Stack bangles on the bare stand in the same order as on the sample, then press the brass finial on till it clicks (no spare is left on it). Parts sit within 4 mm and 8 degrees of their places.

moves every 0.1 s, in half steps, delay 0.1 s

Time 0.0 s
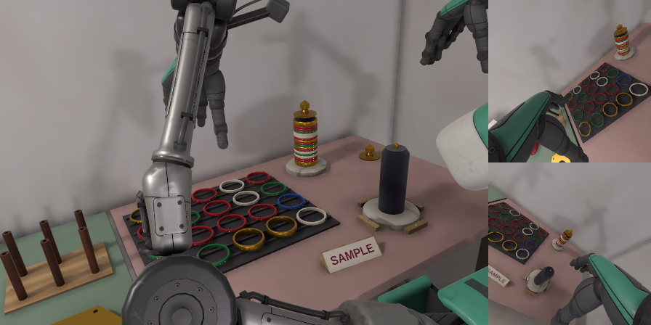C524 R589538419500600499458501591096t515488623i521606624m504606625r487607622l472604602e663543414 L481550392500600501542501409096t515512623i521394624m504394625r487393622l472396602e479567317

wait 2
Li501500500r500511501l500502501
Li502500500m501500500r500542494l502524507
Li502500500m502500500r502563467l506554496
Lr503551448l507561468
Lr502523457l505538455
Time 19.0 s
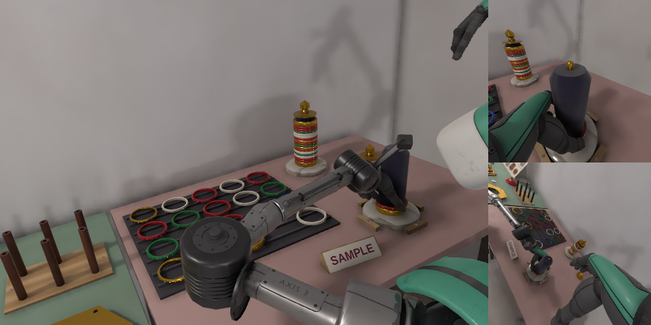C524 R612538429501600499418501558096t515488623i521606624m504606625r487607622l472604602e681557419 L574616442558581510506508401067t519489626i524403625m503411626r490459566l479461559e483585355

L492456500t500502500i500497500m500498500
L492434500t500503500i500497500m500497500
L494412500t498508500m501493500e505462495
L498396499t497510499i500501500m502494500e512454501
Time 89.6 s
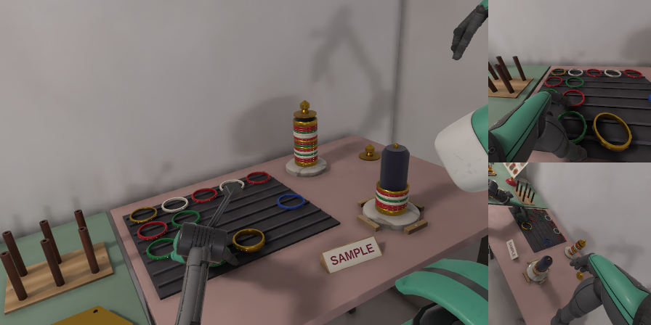C524 R612538429501600499418501558096t515488623i521606624m504606625r487607622l472604602e680558419 L472622411530582549578508438086t515504624i524403626m506403626r490460566l479461559e481597287

Lt500496500m498506500
Lt502487501
Lm498506500
Lt502488501m499506500
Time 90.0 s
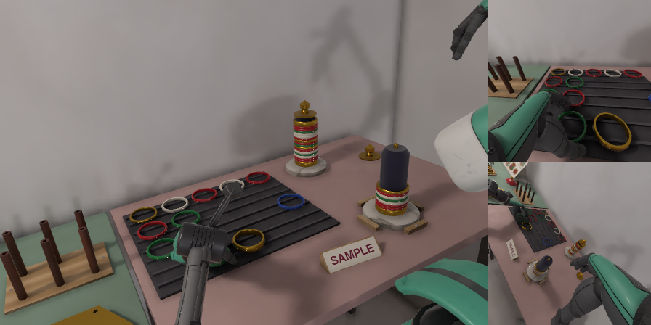C524 R612538429501600499418501558096t515488623i521606624m504606625r487607622l472604602e680558419 L472622411530582549578508438076t516496625i524403626m504408626r490460566l479461559e480597287

Lt501490500m500505500
Lm500505500
Lt501491500m500506500
Lt500490500
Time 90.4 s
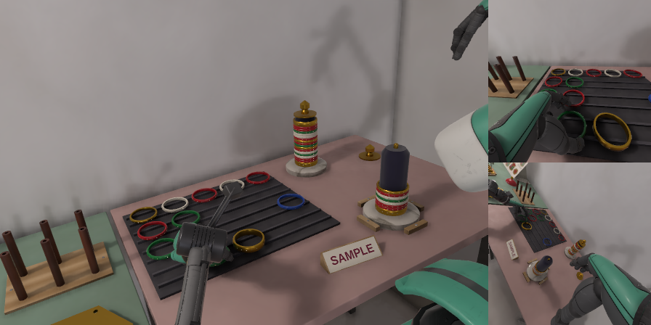C524 R612538429501600499418501558096t515488623i521606624m504606625r487607622l472604602e680558419 L472622411530582549578508438067t518488626i524403626m503411626r490460566l479461559e480597287

hold
Lt499492500
hold
Lm501507499
L500498500
L502482501
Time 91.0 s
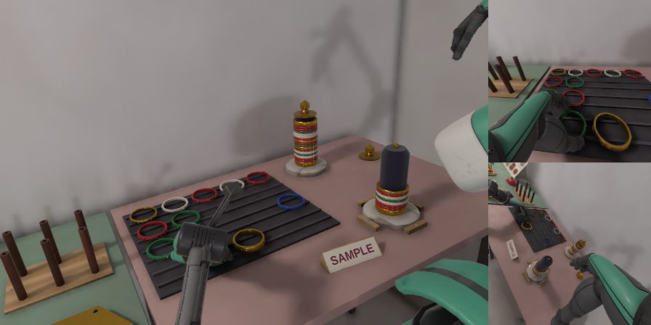C524 R612538429501600499418501558096t515488623i521606624m504606625r487607622l472604602e680558419 L472622411530582549578508438065t518487626i524403626m503410626r490460566l479461559e480597287

L508462502
L523440506
L541426511499504502500
L557422518500510500500
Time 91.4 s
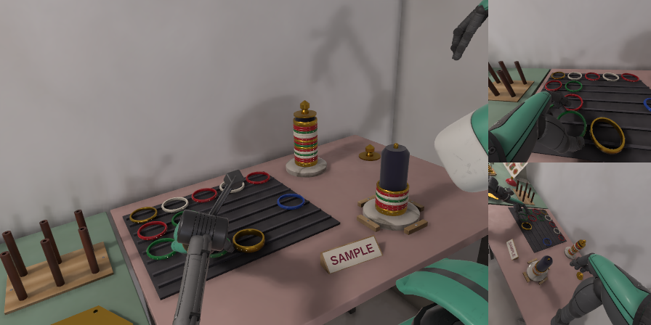C524 R612538429501600499418501558096t515488623i521606624m504606625r487607622l472604602e680558419 L474615412530582549578508438066t518487626i524403626m504411626r490460566l479461559e480596289

L569428521500516500500
L579434523500520500500
L582440524500524500500e487472548
L586446525501526498500e488468551
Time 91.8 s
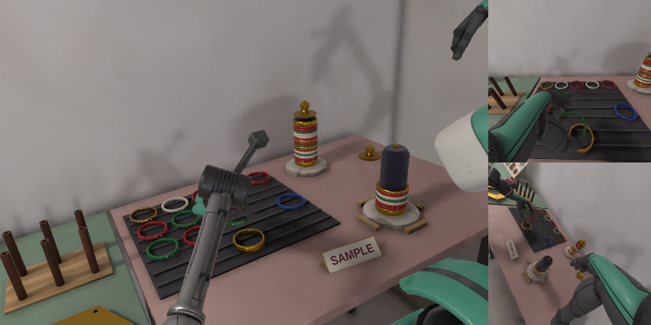C524 R612538429501600499418501558096t515488623i521606624m504606625r487607622l472604602e680558419 L488599416535582546571508431066t518487626i524403626m504411626r490460566l479461559e477593297

Re503496497 L590450527501528498500e490466551
L592458529500528500500e493468556
L591460531500528500500
L594462529501530498500
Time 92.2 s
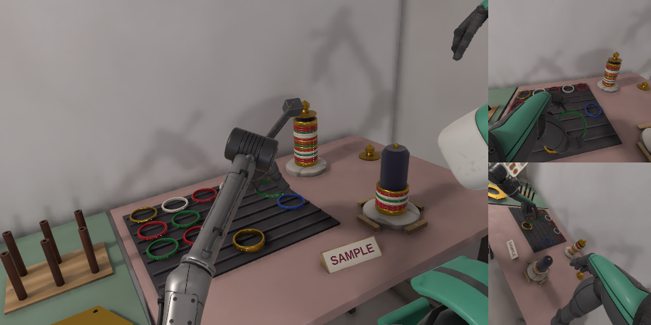C524 R612538429501600499418501558096t515488623i521606624m504606625r487607622l472604602e681557418 L507589421543582538556508418066t518487626i524403626m504411626r490460566l479461559e474586308

L596464528502530499500
L596470528502528499500
L597474531501528498500e509470567
L597476532501528498500e515466568
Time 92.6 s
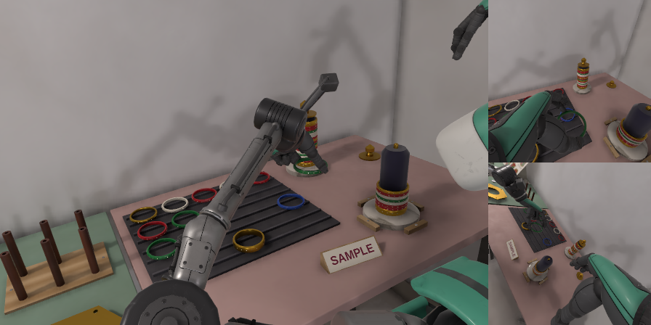C524 R612538429501600500418501558096t515488623i521606624m504606625r487607622l472604602e681557418 L528581428551582528538508408066t518487626i524403626m504411626r490460566l479461559e475579322

L599478533501526498500e520468572
L599482531501524498500e523476575
L602488530501524498500e528478574
L601490532502520499500e533474569
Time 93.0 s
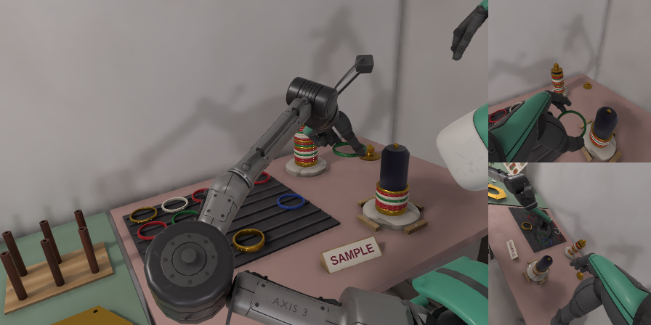C524 R612538429501600499418501558096t515488623i521606624m504606625r487607622l472604602e681557418 L552577435556581516517508402066t518487626i524403626m504411626r490460566l479461559e481571342

L598494529502516499500
L582498524501510498500
L561498519
L533498509
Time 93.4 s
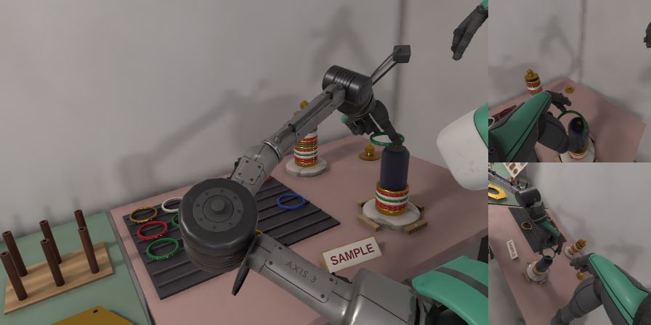C524 R612538429501600499418501558096t515488623i521606624m504606625r487607622l472604602e681557418 L571576441558581510506508400066t518487626i524403626m504411626r490460566l479461559e488567355

hold
hold
L498500499
hold
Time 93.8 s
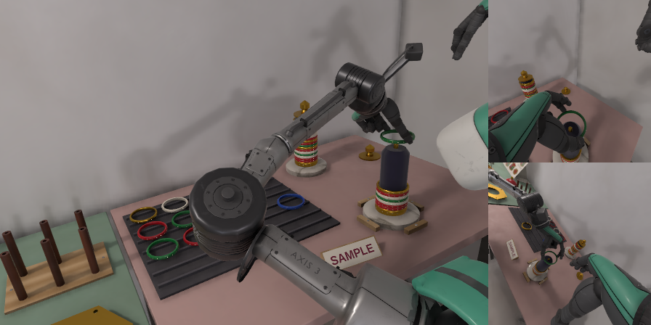C524 R612538429501600499418501558096t515488623i521606624m504606625r487607622l472604602e681557418 L574576441558580510506508401066t518487626i524403626m504411626r490460566l479461559e489567355

hold
L500514500
L498530499
L498542499
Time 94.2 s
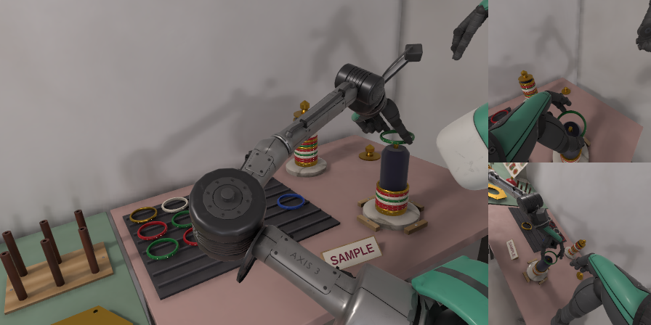C524 R612538429501600499418501558096t515488623i521606624m504606625r487607622l472604602e681557418 L574578442558581510507508401066t518487626i524403626m504411626r490460566l479461559e488568355

L500548500e493512496
L501562498e491516495
L501572498e489520495
L501574498
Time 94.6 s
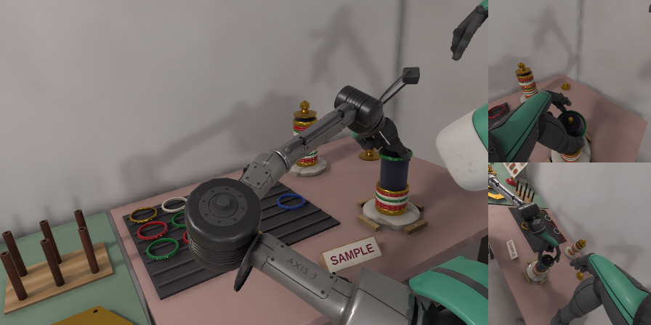C524 R612538429501600499418501558096t515488623i521606624m504606625r487607622l472604602e681557418 L574590442558581510506508401066t518487626i524403626m504411626r490460566l479461559e486572354

L501568498
L500550500
L500532500
L501516498
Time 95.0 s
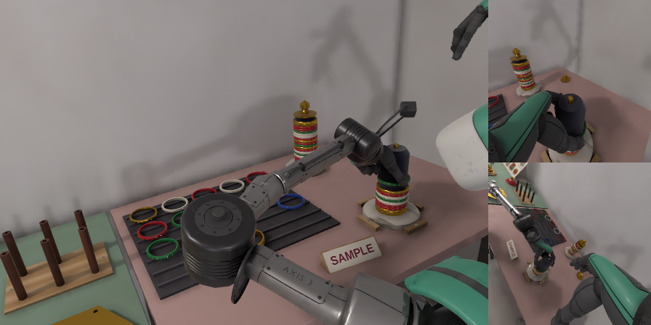C524 R612538429501600499418501558096t515488623i521606624m504606625r487607622l472604602e681557418 L574602442558581510506508401066t518487626i524403626m504411626r490460566l479461559e484576354

hold
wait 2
Lt500496500m500503500
L500498500t499500500m500501500
L498490499t500501500i500499500m500499500
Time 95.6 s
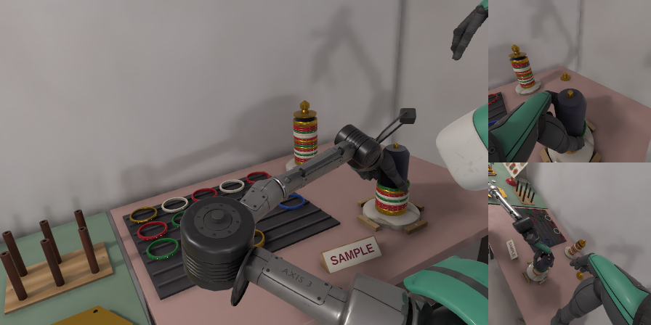C524 R612538429501600499418501558096t515488623i521606624m504606625r487607622l472604602e681557418 L574604442558581511507508401066t518488626i524403626m504410626r490460566l479461559e484577354

L494480500t500502500i500498500m500498500
L492458500t500502500i500497500m500498500
L492436500t500505500i500497500m500496500e502476494
L494414498t498509500i500499500m501494500e511466497
